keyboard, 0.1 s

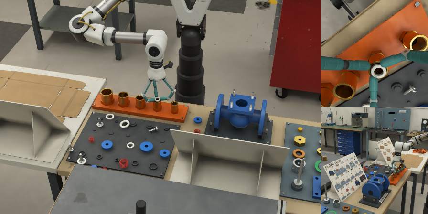R -42 1405 1683, -1 100 -4, 19 -4 -98, 21, tips 0 -15 164, 17 7 166, -17 8 166. Base. Camera 1445, -1 65 76, 100 2 0

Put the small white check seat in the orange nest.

> z6 thumb 0 -3 1 index 4 2 1 middle -4 2 1
